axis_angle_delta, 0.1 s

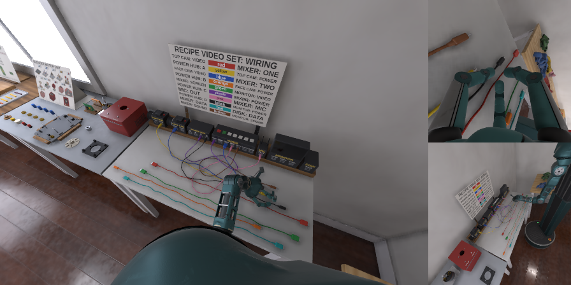R 290 -362 43, -55 -65 -52, -83 36 43, 20, tips 0 -19 153, 16 9 152, -16 9 152. Base. Head -18 50. Camera 104 -23 794, 61 -20 -76, -30 -95 0

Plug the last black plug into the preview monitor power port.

position: -0.4 -0.5 -0.1; rotation: -0.73 0.26 -0.63 0.3; gripper: 2.0; index: 0.0 0.0 0.0; middle: 0.0 0.0 0.0
base: 0.0 0.0 0.0
